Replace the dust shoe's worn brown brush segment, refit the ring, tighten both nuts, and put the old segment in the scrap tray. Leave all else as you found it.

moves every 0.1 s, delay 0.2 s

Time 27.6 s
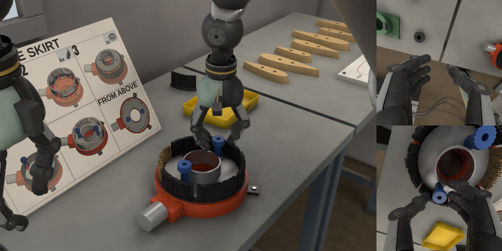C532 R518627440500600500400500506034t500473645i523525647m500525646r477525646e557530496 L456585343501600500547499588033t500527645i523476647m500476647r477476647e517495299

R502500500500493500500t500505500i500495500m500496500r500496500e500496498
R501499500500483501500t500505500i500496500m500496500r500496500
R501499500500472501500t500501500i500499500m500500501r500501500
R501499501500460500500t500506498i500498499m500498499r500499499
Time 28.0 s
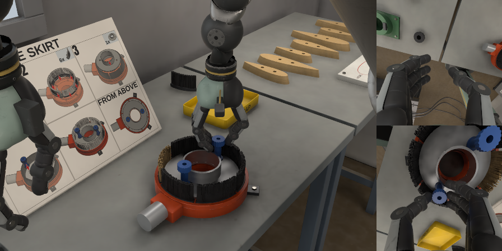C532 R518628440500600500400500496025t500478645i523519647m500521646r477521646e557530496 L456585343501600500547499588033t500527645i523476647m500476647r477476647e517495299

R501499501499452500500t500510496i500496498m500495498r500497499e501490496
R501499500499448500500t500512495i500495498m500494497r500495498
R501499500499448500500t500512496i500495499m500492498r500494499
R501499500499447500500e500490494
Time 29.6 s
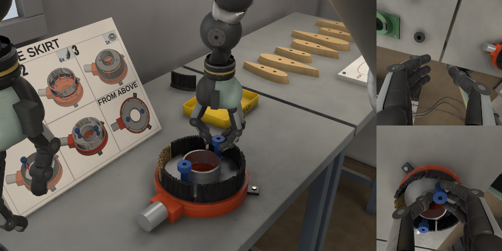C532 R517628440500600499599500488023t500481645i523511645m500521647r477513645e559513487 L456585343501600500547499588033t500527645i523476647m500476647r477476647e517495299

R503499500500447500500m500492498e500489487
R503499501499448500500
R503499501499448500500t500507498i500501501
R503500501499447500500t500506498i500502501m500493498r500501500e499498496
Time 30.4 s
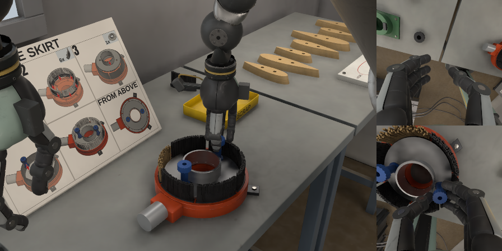C532 R518627439500600500510500599023t500480645i523513646m500521647r477516646e559505479 L456585343501600500547499588033t500527645i523476647m500476647r477476647e517494299

R502500502499447500500t500507498i500499499r500499500
R502500501500447500500i500499499
R502499501500451500500t500509497m500493498
R502499502500470500500t500510497i500499500r500498500
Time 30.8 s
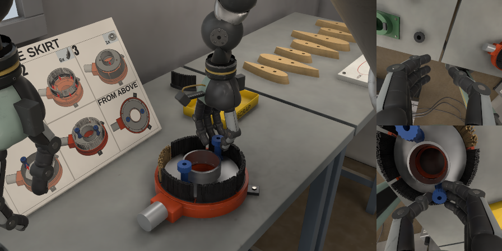C532 R518627440500600500437500578023t500479645i523514646m500520647r477516646e560504478 L456585343501600500547499588033t500527645i523476647m500476647r477476647e517494299

R501500502500489500500m500492498
Rt500508498
Rt500507498m500493498r500501500
R501499501500502500500t500505499m500495499r500501500
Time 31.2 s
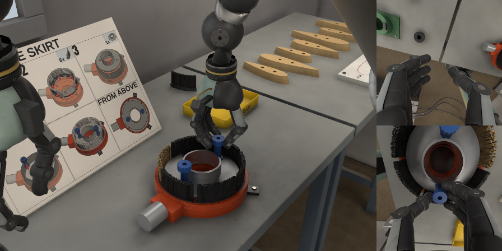C532 R518627440500600500413500549023t500480645i523513645m500521647r477515646e560502475 L456585343501600500547499588033t500527645i523476647m500476647r477476647e517494299

R501499501500506500500t500502500m500498500
R501500501500513500500t500500499i500501500m500501500
R501500501500527500500t500500499e499505505
R501499501500541501500t500499500i500502500m500501500r500501500
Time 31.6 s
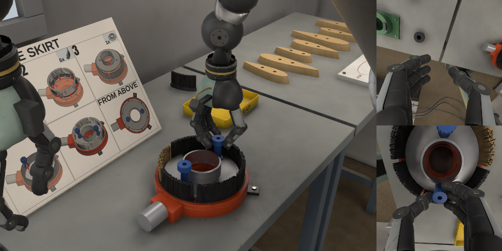C532 R518627440500600500416500554024t500480646i523513645m500521647r477515646e560502475 L456585343501600500547499588033t500527645i523476647m500476647r477476647e517494299

R501499500501548501500t500499500i500502500m500502500r500502500
R501500500501550500500t500497500i500504500m500503500r500504500
R500500500500550500500t500495500i500509501m500506500r500508501
R501499500500552500500t500494500i500509501m500504500e498510509
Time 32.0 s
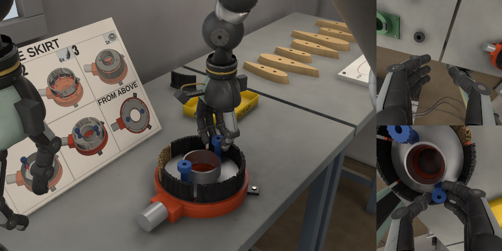C532 R518627440500600500462500592028t500477645i523515645m500523647r477516646e560505479 L456585343501600500547499588033t500527645i523476647m500476647r477476647e517495299

R502499501501551500500t500497500m500501500r500506501
R502499500501551500500r500503500
R502499500500551500500m500498500
R501499500500551500500i500501501e498511508
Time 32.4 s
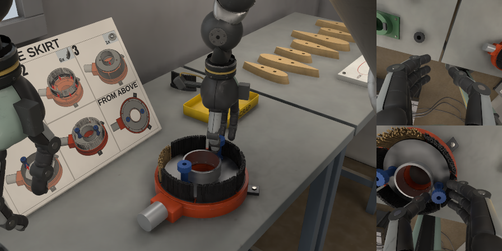C532 R518627440500600500537500593036t500473645i523523646m500527647r477524647e559509483 L456585343501600500547499588033t500527645i523476647m500476647r477476647e517495299

R501500500501551500500i500501500
R501500500501551500500i500501500
R501499500501551500500
R501499501501551500500e499508506
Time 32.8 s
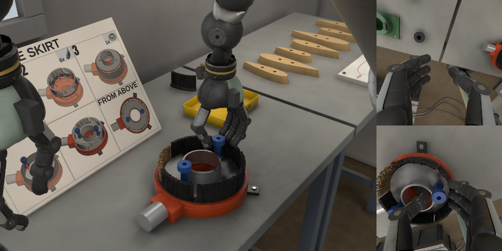C532 R518627440500600500591500541035t500473645i523524647m500525647r477525647e559514488 L456585343501600500547499588033t500527645i523476647m500476647r477476647e517495299

R502500500500551500500
R502499500500550500500
R502499500501551500500
R501499500501551500500e498510504
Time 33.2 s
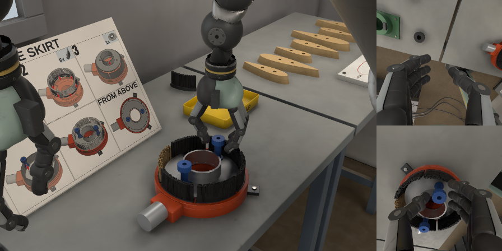C532 R518627440500600499594499466034t500473645i523525647m500525647r477525647e558518491 L456585343501600500547499588033t500527645i523476647m500476647r477476647e517495299

R501500500500551500500
R501500501500551500500
R502500500501551500500e498509504
R502499500501552500500
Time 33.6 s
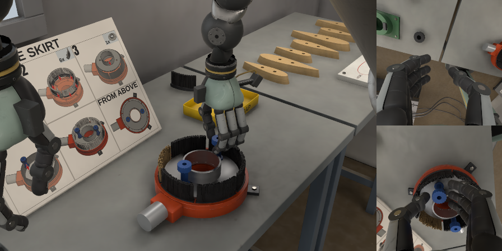C532 R518627440500600499544499410034t500473645i523525647m500525647r477525647e558523494 L456585343501600500547499588033t500527645i523476647m500476647r477476647e517495299

R501499500501551500500
R501499500500551500500e499509503
R501499500500552500500e500497499
R502500501500548500500e500495497
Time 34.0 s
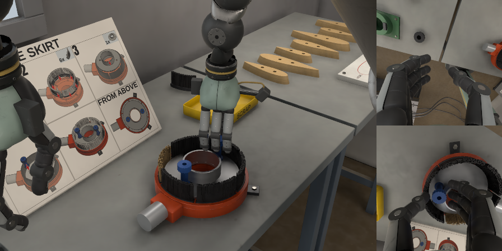C532 R518627440500600500469500405034t500473645i523525647m500525647r477525647e557528495 L456585343501600500547499588033t500527645i523476647m500476647r477476647e517495299

R502499500500529500500
R502499500500510500500
R501499501
hold
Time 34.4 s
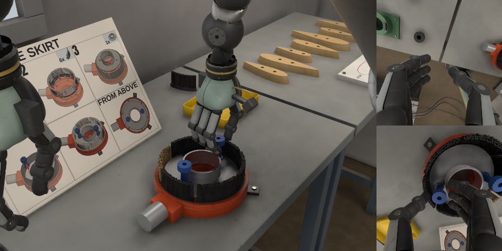C532 R518627440500600500424500435034t500473645i523525647m500525647r477525647e557527495 L456585343501600500547499588033t500527645i523476647m500476647r477476647e517495299

Rt500503500i500498500m500497500r500498500
Rt500506500i500495500m500494500r500495500
R502499500500499500500
R502499500500497500500t500506500i500495500m500495500r500495500
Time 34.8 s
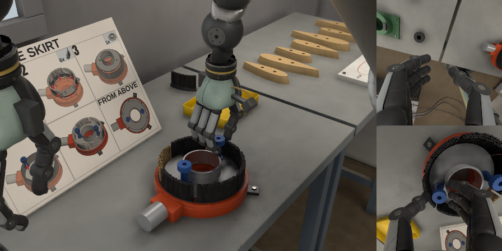C532 R518627440500600500424500435032t500474645i523524647m500524647r477524647e557527495 L456585343501600500547499588033t500527645i523476647m500476647r477476647e517495299

R501500500500493500500t500502499i500499500m500498499r500500499
R501500501500483500500t500506497i500498499m500496498r500499499
R501499501500471501500t500511496i500497499m500494498r500497499
R501499500499460501500t500512495i500496498m500493498r500495499e501492496
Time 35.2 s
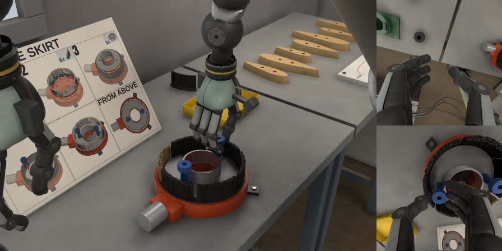C532 R518627440500600500433500425024t500478645i523519646m500521647r477520646e557527495 L456585343501600500547499588033t500527645i523476647m500476647r477476647e517495299

R501499500499452500500t500512496i500496499m500491498r500495499
R501499499500449500500i500496499
R501499499500447500500e500489494
R502499499499447500500m500489497r500498500
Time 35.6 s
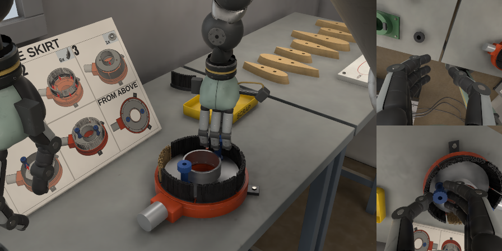C532 R518627440500600500485500401022t500481644i523516645m500521647r477515645e558524494 L456585343501600500547499588033t500527645i523476647m500476647r477476647e517495299

R502499499499448500500
R502499499499448500500e501489493
R503499499499447500500
R503499499500447500500i500499500m500489497
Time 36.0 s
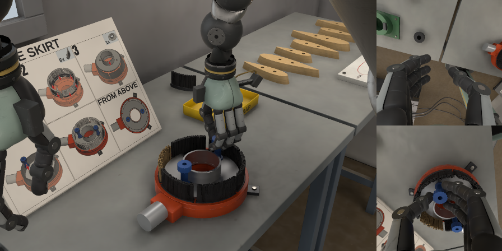C532 R518627440500600499559499420022t500481644i523514645m500521647r477513645e558520492 L456585343501600500547499588033t500527645i523476647m500476647r477476647e517495299

R503499500500447500500e500489491
R503499500499448500500
R503499500499448500500e501489491
R503499501499448500500
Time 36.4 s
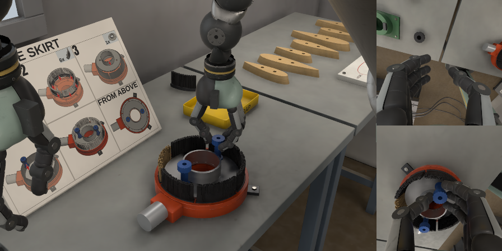C532 R517627440500600500600500496022t500481644i523513645m500521647r477513645e559513487 L456585343501600500547499588033t500527645i523476647m500476647r477476647e517495299

R503499501499447500500
R503499501499447501500e500489489
R503499501500447501500
R502499501500447500500
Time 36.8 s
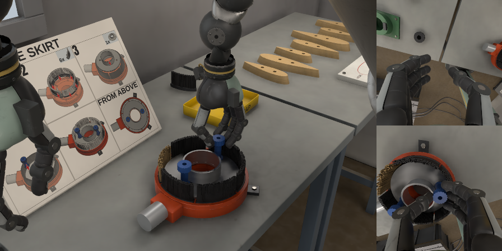C532 R517627440501600499580500560022t500481644i523513645m500521647r477513645e559510485 L456585343501600500547499588033t500527645i523476647m500476647r477476647e517495299

R502500500499448500500t500508498m500487496
R501500501499448500500t500507498i500501500m500489496e500498497
R501499501499447500500t500506499m500489497
R502499501499448500500t500505499i500502501m500490497r500501501e500501500
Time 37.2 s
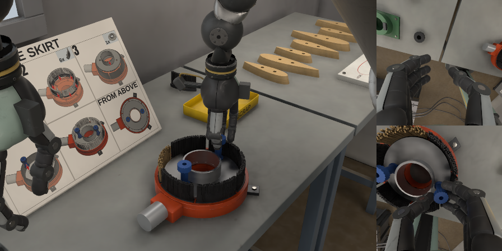C532 R518627440501600500514500599022t500482644i523513645m500522648r477513645e560505480 L456585343501600500547499588033t500527645i523476647m500476647r477476647e517494299

R502498501499448501500e500502501
R501498500499448501500t500504499m500491497r500502500
R501498500500451500500t500503499i500502500r500502500
R502497500500469500500t500502500i500502501m500492498
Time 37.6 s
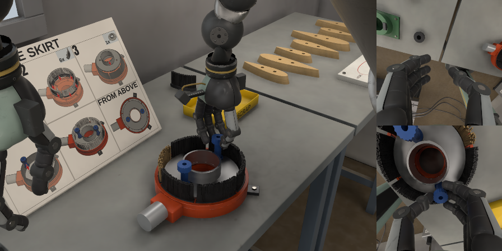C532 R518627440500600500440500580023t500482645i523514645m500522648r477514646e560505480 L456585343501600500547499588033t500527645i523476647m500476647r477476647e517495299

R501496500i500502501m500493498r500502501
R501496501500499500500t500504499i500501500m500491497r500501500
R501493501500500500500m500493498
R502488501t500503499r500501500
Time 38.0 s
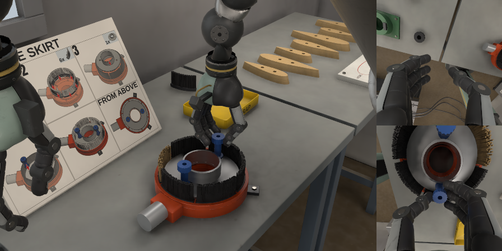C532 R518626440500600500415500552023t500480645i523516646m500521647r477516646e561502477 L456585343501600500547499588033t500527645i523476647m500476647r477476647e517495299

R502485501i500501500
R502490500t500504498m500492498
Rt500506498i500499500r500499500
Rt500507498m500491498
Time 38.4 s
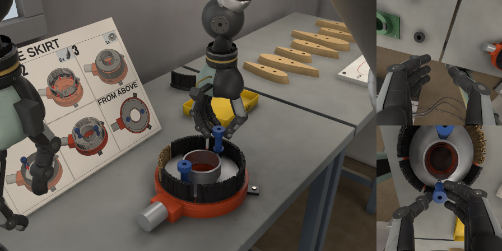C532 R518621440500600500414500552023t500480645i523517646m500521647r477517646e563500477 L456585343501600500547499588033t500527645i523476647m500476647r477476647e517495299

R500499500t500509497i500497499m500490497r500497499
R501498500t500509497
R502491501t500508498i500499500m500491498
R504484503500502500500t500506498r500500501
